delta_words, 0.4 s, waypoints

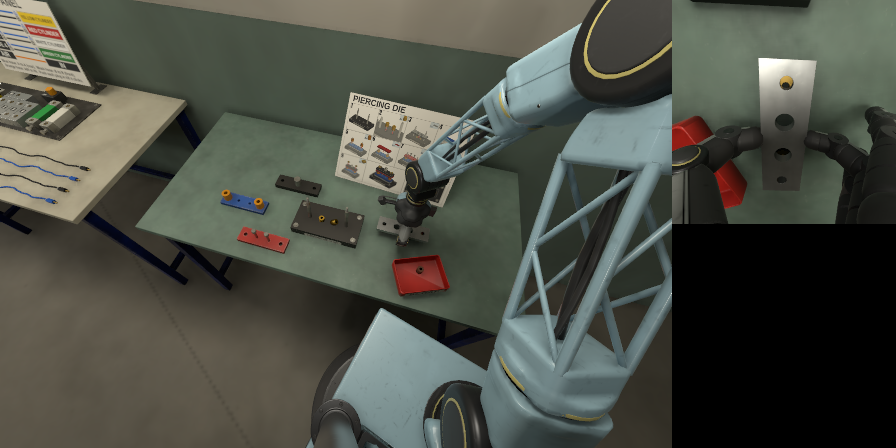R 223 789 446, 0 100 0, 30 0 95, 45, tips 0 -35 159, 30 105 171, 0 33 161, -30 103 173. Camera 821, 0 86 51, 100 0 0

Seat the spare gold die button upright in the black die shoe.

R left 40 up 72 away 6 tipaway 0 close 15t500520489i500492504m500467482r500505496
